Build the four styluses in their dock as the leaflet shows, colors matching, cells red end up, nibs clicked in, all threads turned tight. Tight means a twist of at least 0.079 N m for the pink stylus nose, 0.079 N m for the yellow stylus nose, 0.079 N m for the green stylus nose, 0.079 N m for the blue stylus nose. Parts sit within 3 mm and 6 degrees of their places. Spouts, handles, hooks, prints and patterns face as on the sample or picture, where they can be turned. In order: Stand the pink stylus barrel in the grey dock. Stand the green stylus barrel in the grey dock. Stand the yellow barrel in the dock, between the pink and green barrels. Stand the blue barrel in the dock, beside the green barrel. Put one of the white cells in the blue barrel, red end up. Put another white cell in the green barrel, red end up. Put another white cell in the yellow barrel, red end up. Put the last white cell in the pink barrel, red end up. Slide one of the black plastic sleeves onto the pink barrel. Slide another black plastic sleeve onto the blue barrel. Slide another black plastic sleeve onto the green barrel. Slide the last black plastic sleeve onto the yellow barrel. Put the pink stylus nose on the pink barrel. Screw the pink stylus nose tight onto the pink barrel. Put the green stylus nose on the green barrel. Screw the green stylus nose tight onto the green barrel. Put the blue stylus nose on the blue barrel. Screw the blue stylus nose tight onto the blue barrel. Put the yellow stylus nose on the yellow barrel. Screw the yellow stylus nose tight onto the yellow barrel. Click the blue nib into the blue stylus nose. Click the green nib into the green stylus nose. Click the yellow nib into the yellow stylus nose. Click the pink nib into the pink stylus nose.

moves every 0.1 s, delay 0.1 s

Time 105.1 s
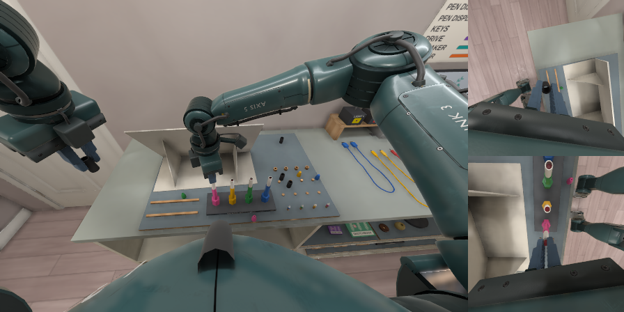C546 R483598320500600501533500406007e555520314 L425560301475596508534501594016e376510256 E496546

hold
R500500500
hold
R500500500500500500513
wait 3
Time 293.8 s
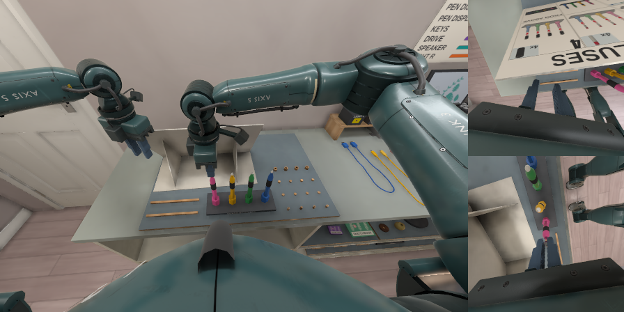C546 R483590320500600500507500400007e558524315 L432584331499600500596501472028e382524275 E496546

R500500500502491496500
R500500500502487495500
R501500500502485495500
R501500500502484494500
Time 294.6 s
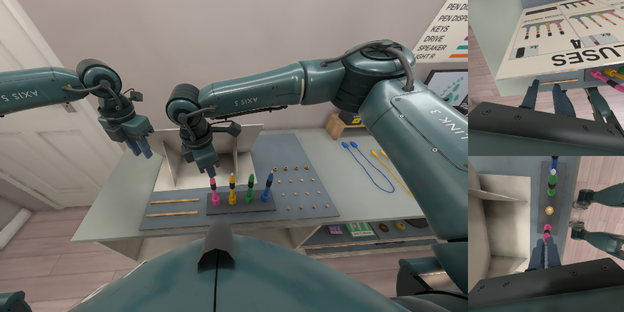C546 R484590320512599507541502409007e551523315 L432584331499600500596501472028e382524275 E496546

R500500499502485495500
R501500500501489496500
R501500501501493497500
R500500500501496499500
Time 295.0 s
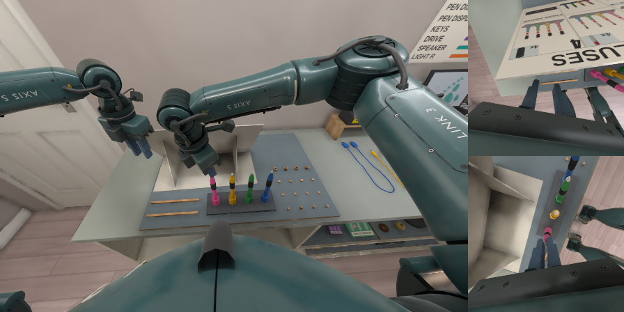C546 R484590320517598514560501420007e548521314 L432584331499600500596501472028e382524275 E496546

hold
R500500500500500500500
hold
hold
R499502500
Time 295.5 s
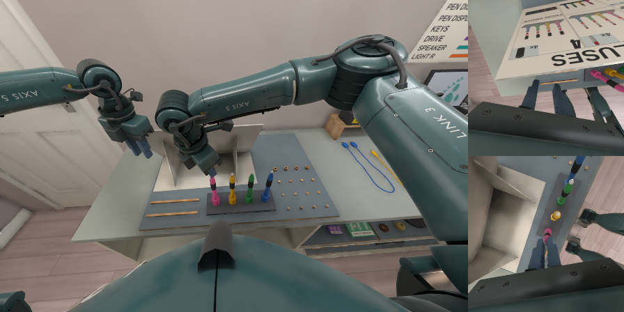C546 R484590320518597515563501422007e548521314 L432584331499600500596501472028e382524275 E496546

R499503500
R500504500
R500504500
R500504500
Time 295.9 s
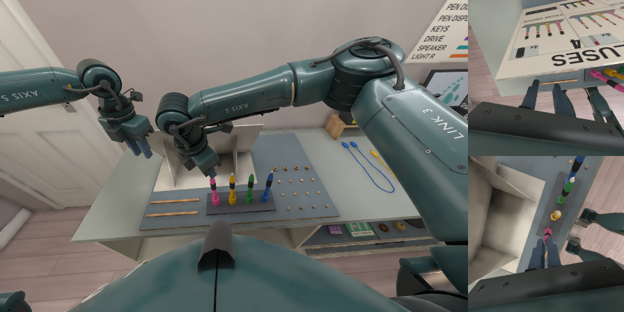C546 R484591320518597515563501422007e547522314 L432584331499600500596501472028e382524275 E496546

R500504500
R500505500
R501505500
R501505501
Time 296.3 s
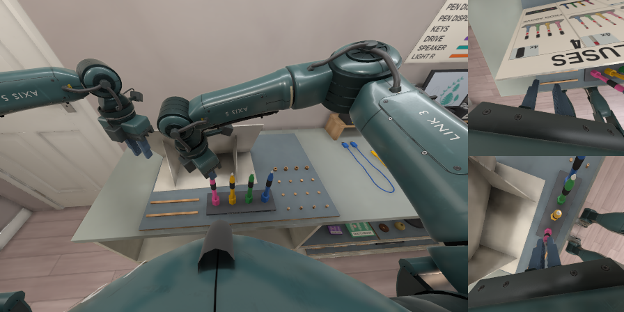C546 R484593320518597515563501422007e547523314 L432584331499600500596501472028e382524275 E496546

R501505501
R501507500
R501509500
hold
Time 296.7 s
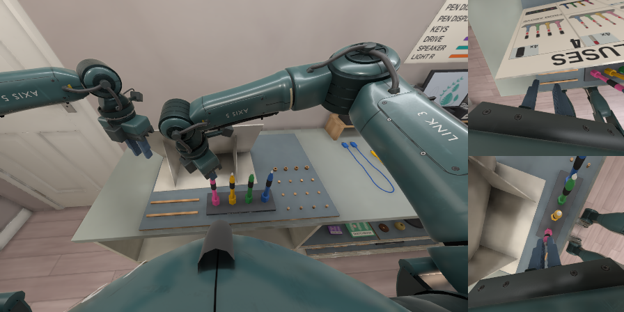C546 R484594320518597516563501422007e547523315 L432584331499600500596501472028e382524276 E496546

hold
R501506500
R501504500
R500501500
R500499499
R500498500
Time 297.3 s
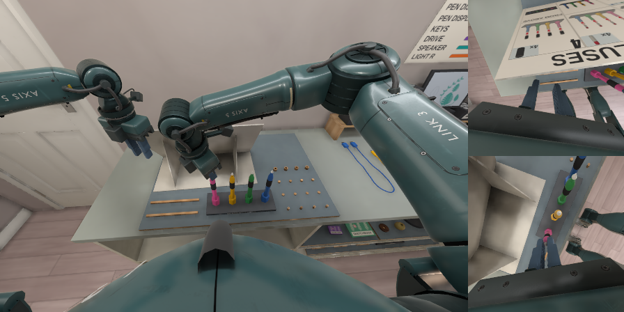C546 R484594320518597515563501422007e547523314 L432584331499600500596501472028e382524275 E496546

R500497500
R500497500
hold
hold
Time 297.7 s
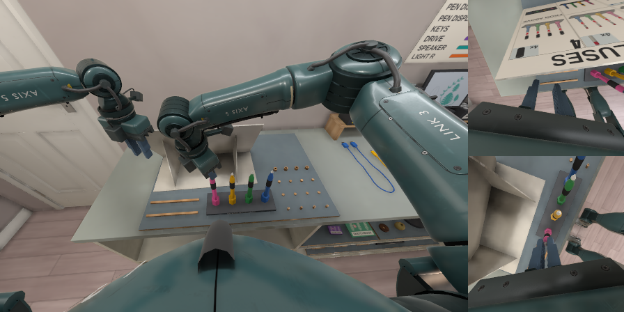C546 R484593320518597515563501422007e547523314 L432584331499600500596501472028e382524275 E496546

hold
R500502500 L500500500500500500532
R500504500500500500513
hold
hold
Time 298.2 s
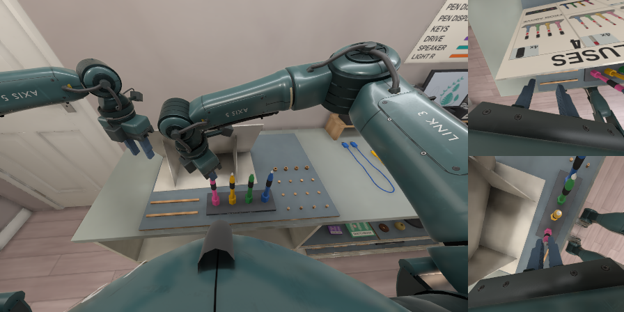C546 R484594320518597515563501422015e547523314 L432584331499600500596501472046e382524275 E496546

hold
R501498500
R502490499
R505479498
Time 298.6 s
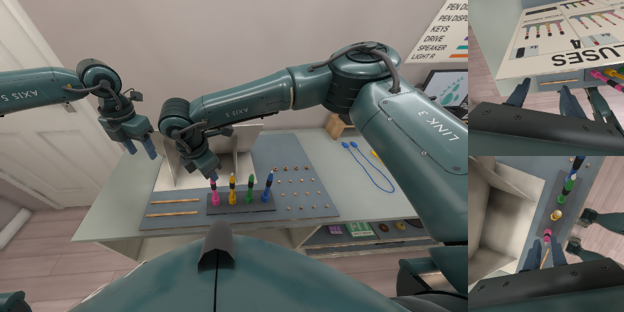C546 R484593320518597515563501422020e547523314 L432584331499600500596501472060e382524275 E496546

R516471497499500502500
R529467496498500503540e537480496
R540470497497500503500
R544476498497500503500
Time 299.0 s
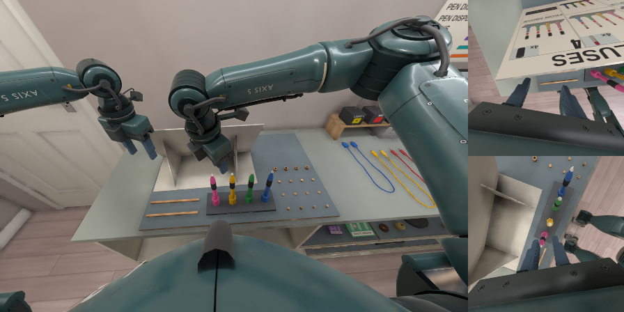C546 R493580319515598514563501422030e556517313 L432583331499600500596501472060e382524275 E496546

R547482499497500503500
R549485499496500503500
R549488500496500503500
R549491500497500503500
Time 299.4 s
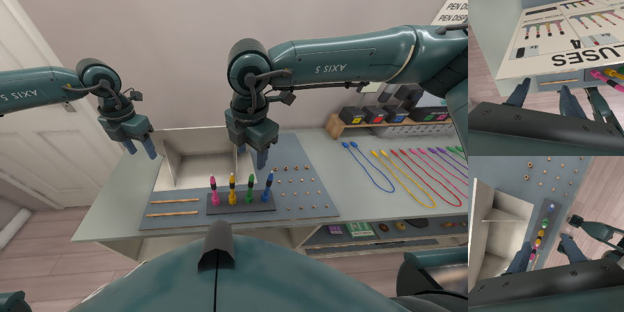C546 R513572318510599509563501422060e580514309 L432583331499600500596501472060e382524275 E496546

R549494500497500503500e551505474
R550496500497500503500
R550500500497500503500
R549503500497500503500
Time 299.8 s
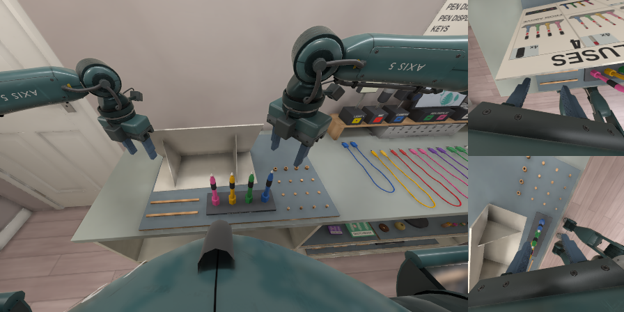C546 R535570318504600505563501422060e602517298 L432583331499600500596501472060e382524275 E496546

R541507500497500503500
R532510501498500502500
R521512501499500501500
R511512500
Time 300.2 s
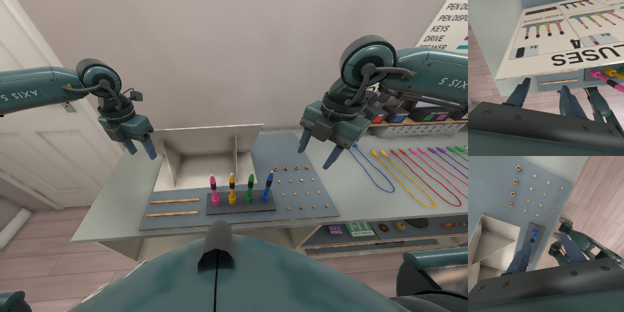C546 R552573319500600501563501422060e618525285 L432583331499600500596501472060e382524275 E496546

R504508500
hold
hold
hold
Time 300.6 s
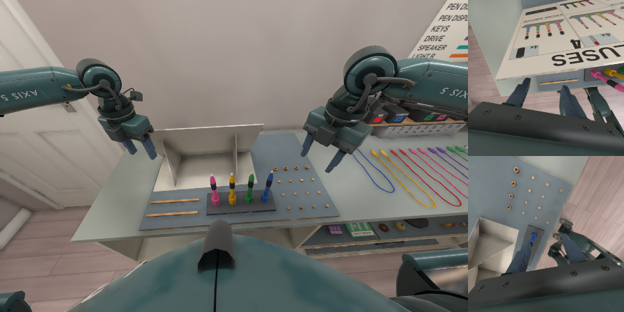C546 R554576319500600501563501422060e620527283 L432583331499600500596501472060e382524275 E496546

hold
hold
hold
hold
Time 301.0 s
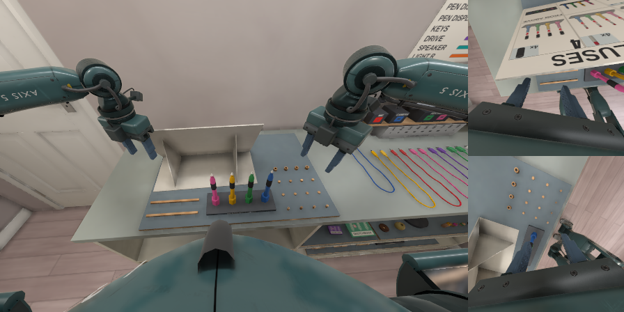C546 R554576319500600501563501422060e620527283 L432583331499600500596501472060e382524275 E496546

hold
hold
hold
hold
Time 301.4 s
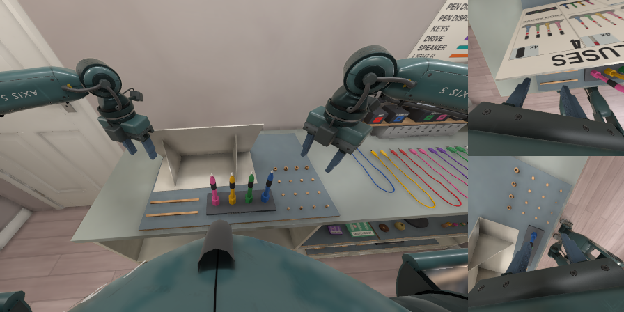C546 R554576319500600501563501422060e620527283 L432583331499600500596501472060e382524275 E496546

done
